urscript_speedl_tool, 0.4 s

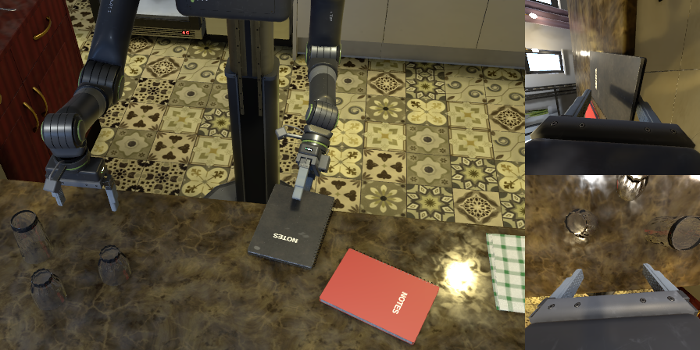R -403 1045 910, 0 100 0, -99 0 14, 110. L 61 1150 1002, -28 50 -82, 17 87 47, 76. Camera 1175, -2 73 68, 100 2 0

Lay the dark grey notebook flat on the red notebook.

speedl(in_tool([0.000, 0.000, 0.000, 0.00, 0.00, 0.00]), a=5) # right
rq_move(0) # right
speedl(in_tool([0.000, -0.106, -0.049, 0.00, -0.01, -0.01]), a=5) # left
rq_move(197) # left
